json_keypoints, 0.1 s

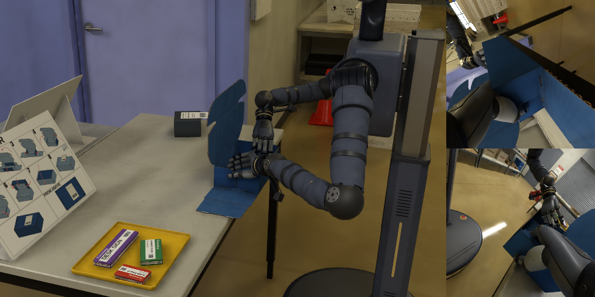R 369 -73 788, -4 16 -99, -27 95 17, 7, tips 16 40 123, 21 65 126, 3 60 126, -12 56 121, -28 57 109. L 431 157 815, 93 0 -37, 6 99 15, 0, tips 20 -41 124, 28 -54 126, 5 -51 123, -12 -47 120, -28 -50 110. Base. Camera -48 1661 1572, 30 -87 -39, -95 -32 1
{"right": {"points": [373.5, -92.5, 906.4, 372.3, -85.9, 785.8, 365.1, -60.6, 790.2], "thumb": [16.3, 40.4, 123.5], "index": [21.3, 64.6, 125.7], "middle": [3.2, 59.6, 125.5], "ring": [-12.4, 55.6, 121.3], "little": [-27.8, 57.4, 108.8]}, "left": {"points": [319.5, 156.9, 859.1, 431.8, 166.7, 816.6, 430.6, 147.0, 813.7], "thumb": [19.6, -40.5, 123.9], "index": [27.8, -53.7, 126.2], "middle": [4.7, -50.7, 123.5], "ring": [-12.0, -47.5, 119.5], "little": [-28.0, -49.8, 109.6]}, "base": [0.0, 0.0, 0.000]}

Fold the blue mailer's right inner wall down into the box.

{"right": {"points": [375.7, -97.0, 888.8, 372.0, -84.4, 769.1, 366.6, -65.5, 773.0], "thumb": [16.3, 55.4, 117.5], "index": [20.8, 52.7, 121.7], "middle": [4.2, 53.6, 122.6], "ring": [-12.5, 52.9, 120.4]}, "left": {"points": [320.3, 158.2, 851.3, 432.6, 168.2, 808.9, 431.4, 148.5, 805.9], "thumb": [18.4, -68.3, 110.5], "index": [19.5, -36.0, 118.3], "middle": [4.8, -46.2, 120.9], "little": [-27.9, -49.8, 109.6]}}
